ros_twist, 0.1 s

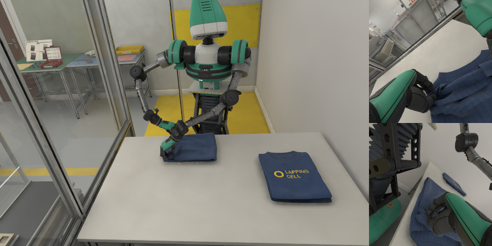R 306 -172 41, -4 25 -97, -16 96 25, 1, tips 13 43 121, 22 58 124, 4 61 125, -13 58 122, -28 62 110. L 501 -128 39, -2 5 -100, -35 94 5, 6, tips 17 -39 123, 21 -59 125, 4 -61 125, -13 -60 122, -29 -61 110. Base. Camera 1531 414 977, -78 -32 -53, -33 94 -8

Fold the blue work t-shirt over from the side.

right_twist: {linear: {x: 0.000, y: 0.000, z: 0.000}, angular: {x: 0.00, y: 0.00, z: 0.00}}
right_gripper: {position: 0.028}
right_thumb: {thumb_x: 0.000, thumb_y: 0.000, thumb_z: 0.000}
right_index: {index_x: 0.000, index_y: 0.000, index_z: 0.000}
right_middle: {middle_x: 0.000, middle_y: 0.000, middle_z: 0.000}
right_ring: {ring_x: 0.005, ring_y: 0.010, ring_z: 0.000}
right_little: {little_x: 0.005, little_y: 0.010, little_z: 0.000}
left_twist: {linear: {x: 0.000, y: 0.000, z: 0.000}, angular: {x: 0.00, y: 0.00, z: 0.00}}
left_gripper: {position: 0.030}
left_thumb: {thumb_x: 0.002, thumb_y: 0.014, thumb_z: 0.000}
left_index: {index_x: 0.000, index_y: 0.000, index_z: 0.000}
left_middle: {middle_x: 0.000, middle_y: 0.000, middle_z: 0.000}
left_ring: {ring_x: 0.000, ring_y: 0.000, ring_z: 0.000}
left_little: {little_x: 0.005, little_y: -0.013, little_z: -0.003}
cmd_vel: {linear: {x: 0.000, y: 0.000}, angular: {z: 0.00}}
